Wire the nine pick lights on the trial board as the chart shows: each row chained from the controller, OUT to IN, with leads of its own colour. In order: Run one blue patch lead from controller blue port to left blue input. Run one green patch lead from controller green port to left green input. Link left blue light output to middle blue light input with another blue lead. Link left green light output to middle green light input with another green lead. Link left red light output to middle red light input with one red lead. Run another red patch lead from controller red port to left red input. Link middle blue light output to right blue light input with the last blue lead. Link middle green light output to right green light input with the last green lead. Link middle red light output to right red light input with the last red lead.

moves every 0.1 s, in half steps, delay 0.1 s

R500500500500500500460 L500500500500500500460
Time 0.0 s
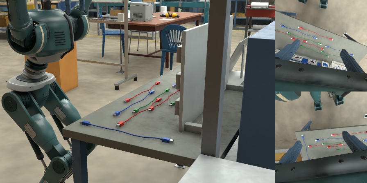C517 R431532657500600500534500594110e384497603 L485515715500600501534500594110e445488772

R500500500500500500460 L500500500500500500460
R500500500500500500460 L500500500500500500460
R500500500500500500460 L500500500500500500460
R500500500500500500460 L500500500500500500460
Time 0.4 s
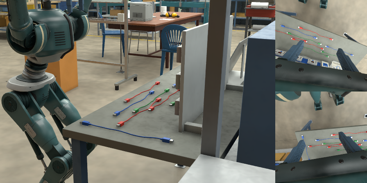C517 R431532657500600500534500594087e384497603 L485515715500600501534500594085e445488772

R500500500500500500460 L500500500500500500460
R500500500500500500461 L500500500500500500462
hold
hold
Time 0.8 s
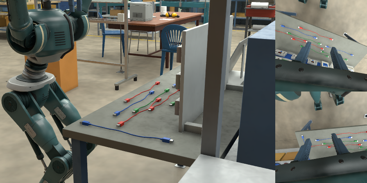C517 R431532657500600500534500594046e384498603 L485515715500600501534500594045e445488772

hold
hold
R512520503498508498500 L506524510502492498500e509508520
R532550511494522496500 L519560523504478494500e526524547
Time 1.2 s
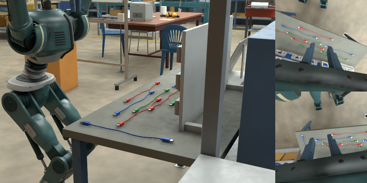C517 R431532657500600500535500594034e384498603 L485515715500600501534499594034e445488772

R549570516490532496500e541496516 L530584535504468490500e541538562
R551574518488536497500e553500518 L532590539503464488500e545546560
R549574516488536495500e549496524 L530586535505464488500e544550554
R545572514490534492500e541490532 L527582533506464490500e536544543
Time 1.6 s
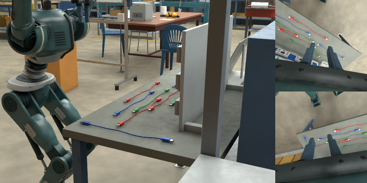C517 R442548661502600490558507581034e393496608 L491534723508600506508494599034e454498785

R545568514490534494500e540488538 L528582535506464490500e524534535
R545568514490534494500e544490544 L526582535503464488500e521536533
R545566514490534494500e546492548 L525580533503466488500
R543566514490534494500e548494552 L525578533506466490500e523536523
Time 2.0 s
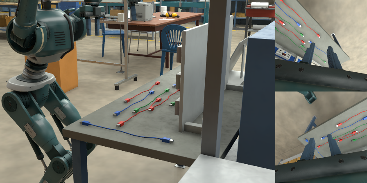C517 R450561663503598483574509566034e400495615 L496550729513599511485491598034e458503791

R543566512490534494500 L525578533506466490500e525538521
R543566514490534494500 L525580533506464490500
R543566514490534492500 L526578535505464488500e519532515
R543566514490534492500 L523578533505466488500e523538515
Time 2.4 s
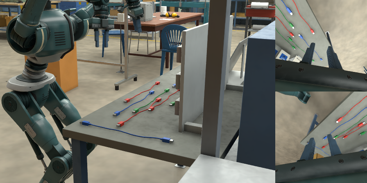C517 R459575666501597474589511544034e411495626 L501566736517597519459489591034e463511795

R543566514490534494500 L524578535506466490500e523540513
R541566514490534494500 L526578535504464490500e524546511
R541566514490534494500 L525578533503464488500e526548509
R541566514488534495500e560548545 L523580533505466488500e526550509
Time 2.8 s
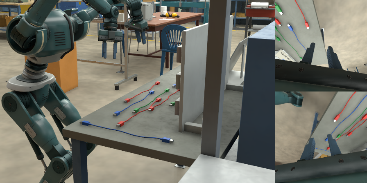C517 R469590669497594466598509516034e425501642 L507585745519594528434491575034e469522798

R543566516488534495500e567566529 L524580535505466488500e524550505
R543568516490534494500e567578519 L524582535506464490500e524554505
R543570516490534494500e561586517 L524582535506464490500e522548501
R543572516490534494500e557594520 L524584537505466488500e520552501
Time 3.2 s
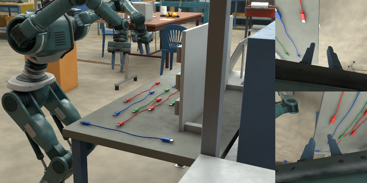C517 R477603672492591460600506494034e436512647 L511600751518592536419494558034e473530799

R545572516490534494500e551602520 L526586537505466488500e518554499
R547572516490534492500e545612520 L526588537505466488500e520550495
R535556513492526494500e531590517 L519566529504474492500e512538497
R516528505e512544509 L509530514e506520502
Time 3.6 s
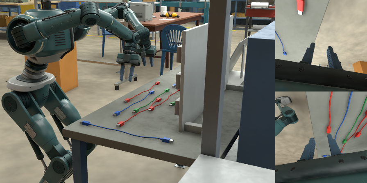C517 R487619676484588456595501467034e448538652 L517619759515588544406499534034e478543798

hold
hold
R500500500500500500500
hold
hold
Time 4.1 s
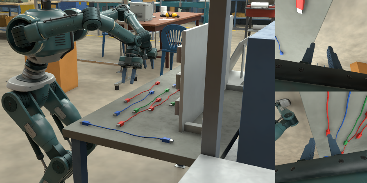C517 R488620676484588456594500467034e449539652 L517620760515588544406500533034e478543798

L500500500 B501502500
B503506499
B504510498
B506514497
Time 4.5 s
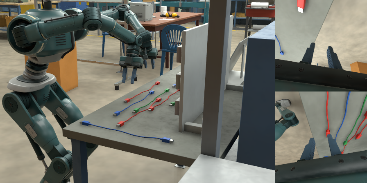C517 R489620678484588456594500466034e450539654 L519620761516588544406500534034e480543800

B508517496
B510520495
B511523494
B512527494
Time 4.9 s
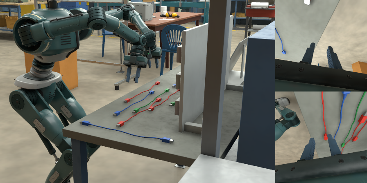C517 R494620682484588456594500465034e454539658 L525620765516588544406500535034e485543803

B513530493
B515532493
B516534492
B517536492
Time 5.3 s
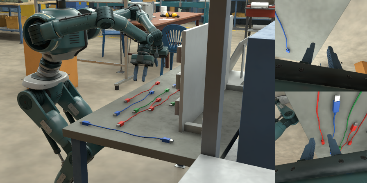C517 R505620690483588456593500463034e465539668 L537620773517588544407500537034e500543813

B517538491
B517539491
B518539491
B518539491
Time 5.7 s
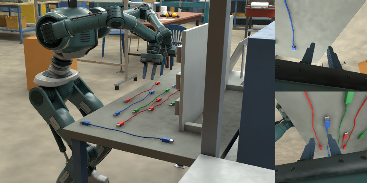C517 R517620700482588457592500461034e476539679 L551620782518588543408500539034e515543823

B518540491
B518540491
B518539491
B517537492
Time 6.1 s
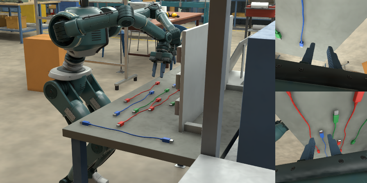C517 R529620710480588457591500458034e489539689 L566620790519588543409500542034e531543832

B517535492
B516533492
B515532493
B513530493
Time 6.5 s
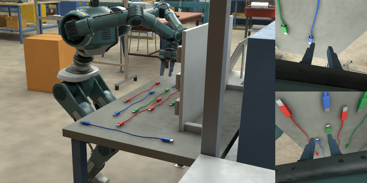C517 R539620716480588458590500456034e497539696 L578620796520588542410500544034e542543838

B512527494
B510523495
B509520496
B507516496
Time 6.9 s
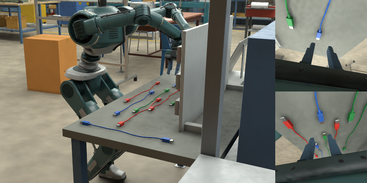C517 R548620722479588458589500455034e505539703 L588620801521588542411500545034e553543844

B506513497
B504509498
B503505499
hold
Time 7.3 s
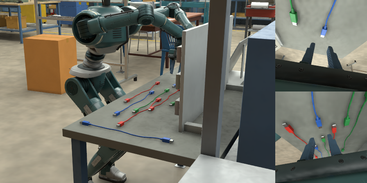C517 R552620725478588458589500454034e510539706 L592620804521588542411500546034e558543847

hold
hold
hold
hold
R500530500e506530494 L498532502
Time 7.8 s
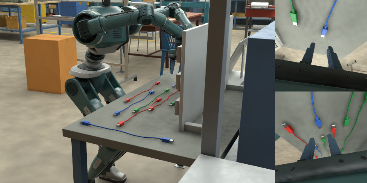C517 R552620725479588458589500454034e510539706 L592620804521588542411500546034e559543847

R498560500e509562486 L498564506500502500500e508542500
R498574500e509576484 L498576506
R500562498e505570486 L498566506
R498546500e502554490 L498548502
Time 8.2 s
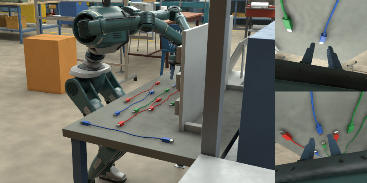C517 R552631725478588458589500454034e512553704 L592632804521588542412499547034e560551846

R500530500e500534494 L498532502
R500514500 L498514500
L500504500
hold
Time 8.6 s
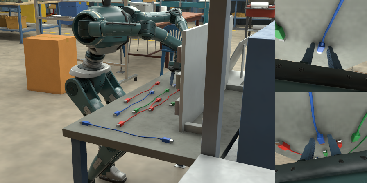C517 R552637725479588458589500454034e512557703 L592638805521588542412499547034e561553845

hold
R500500500500500500466 L500500500500500500466
hold
hold
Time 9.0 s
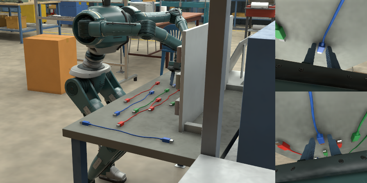C517 R552637725479588458589500454025e512557703 L592638805521588542412500547019e561553845

hold
hold
hold
R500498500500498500500 L500498500500502500500
R502484500500484500500 L502482498500508500500
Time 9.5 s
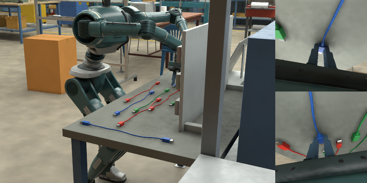C517 R552637725479588458589500454015e512557703 L592638805521588542412500547015e561553845

R504468498500470500500 L502468496500518500500
R503464488500462500500 L503462486500524500500
R505470478500462500500 L503468472500528500500
R507478468500464500500 L504478450500534500500
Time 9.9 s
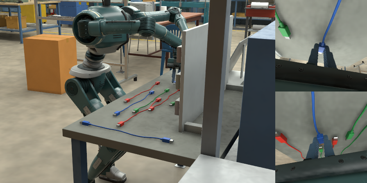C517 R552632724487588455596500471015e511552700 L592632803526588539417500556015e560550847

R508484462500464500500 L503486432500538500500
R508488458500464500500 L503488424500538500500
R508490460500466500500 L503488424500538500500
R508490462500466500500 L501490426500540500500
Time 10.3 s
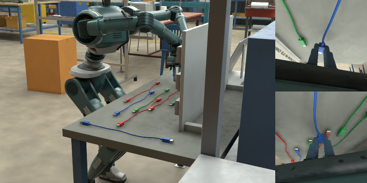C517 R554628715500588453600500501015e508545691 L593628789536588530437500578015e562548839

R508488464500466500500 L501490426500540500500
R508488464500466500500 L501490424500538500500
R509488466500466498500 L499488424498538500500
R509490468500466498500 L497490424498538500500e504486460
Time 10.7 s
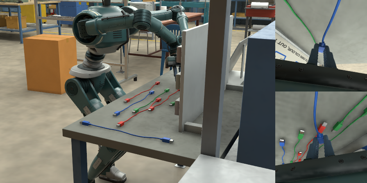C517 R555625708510588454597500523015e505542685 L593626775542588520459499591015e564547833

R511490468500466500500 L499488424500538500500e504490458
R511490468500466500500 L497488422500538500500e504496456
R511488470500466500500 L495490420500540500500e502496460
R513488471500466500500 L494490418498540498500
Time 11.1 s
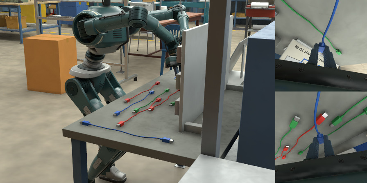C517 R558623702522588458589500546015e500539677 L593624759546589508485499599015e565546824

R513488473500466500500 L494488416498538500500
R513488473500466498500 L492488416500538500500
R513488473500464498500 L492488414500540500500
R515488471500464500500 L492488412500540500500
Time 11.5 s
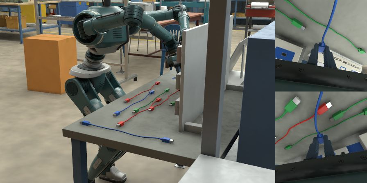C517 R561621695533588466572500569015e493537668 L591622739546589492517499598015e565545812

R519490471500464500500e475492475 L496490414498538500500
R535492472500464500500 L513492423498532500500
R547494474500466500500 L527496441498526500500
R533498485500480500500 L525496465500516498500
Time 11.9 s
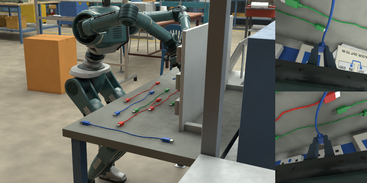C517 R565619690540588475554500584015e490536665 L592620723542589482540500592015e564546805

R512500493
hold
L500500502
R500500500
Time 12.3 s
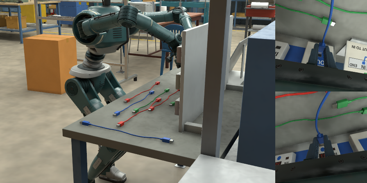C517 R569619688542588478546500589015e489537664 L595619719542588478546500589015e564547802

hold
hold
L510502500500502502500
L520502497
L522502495500502500500
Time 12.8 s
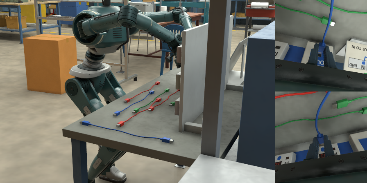C517 R569619688541588478546500589015e489537664 L596620719541589478547500588015e564548802

L518500491
L516500491
L518500489
R500500500500498500500 L520500489
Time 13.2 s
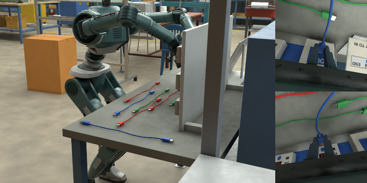C517 R569619688541588478546500589015e489537664 L600620718541589478547500588015e564549801

L520500489
L524500489
L524502489
hold
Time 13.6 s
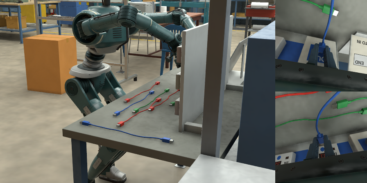C517 R569618688542588479546500589015e489537664 L603620716540589479547500588015e563551798

R502502500
L506502498
L498502502
L496502504
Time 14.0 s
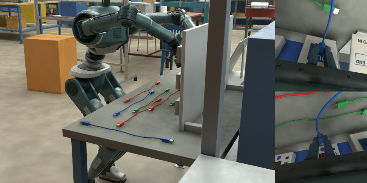C517 R569618688542588479546500589015e489537664 L603620716540589479547500588015e563550798

hold
L496500502
hold
L496500502502500502519
hold
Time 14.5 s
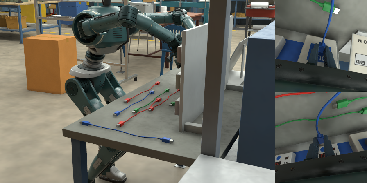C517 R569619688542588479546500589015e489537664 L603620716541588478547500588015e564550799

L498500502500500500500
hold
R504500502 L498496502
R518500509 L490478506
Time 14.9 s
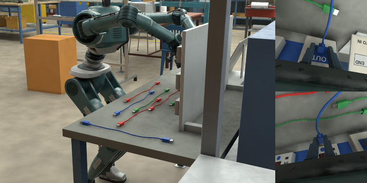C517 R569619688542588479546500589015e490537664 L603620716541589478548500588034e564550799

R533500519 L481460515
R541500522 L467456533
R541500520 L458460550e502458556
R536500510 L455464562500498500500
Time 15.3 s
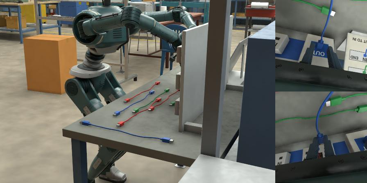C517 R575619691541588479546500589015e494539668 L599613720541588478548500588034e564545804

R532498501 L457470564
R518500497 L472482541500498502500
hold
hold
